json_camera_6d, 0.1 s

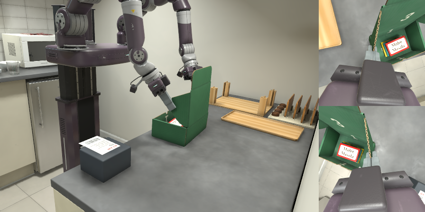R 45 1 901, 54 80 25, -1 31 -95, 6. L 189 -67 1130, 24 95 -22, -87 11 -48, 2. Base. Camera 443, 5 -95 -31
{"right": {"position": [0.045, 0.001, 0.901], "rotation": [0.841, -0.511, -0.179, -0.013, 0.311, -0.950], "gripper": 0.006}, "left": {"position": [0.189, -0.067, 1.130], "rotation": [0.427, -0.305, -0.851, -0.871, 0.112, -0.477], "gripper": 0.002}, "base": [0.000, 0.000, 0.000]}

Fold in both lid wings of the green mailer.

{"right": {"position": [0.045, 0.000, 0.924], "rotation": [0.786, -0.468, -0.404, -0.300, 0.284, -0.911], "gripper": 0.000}, "left": {"position": [0.169, -0.060, 1.122], "rotation": [0.593, -0.371, -0.715, -0.704, 0.193, -0.684], "gripper": 0.000}, "base": [0.000, 0.000, 0.000]}
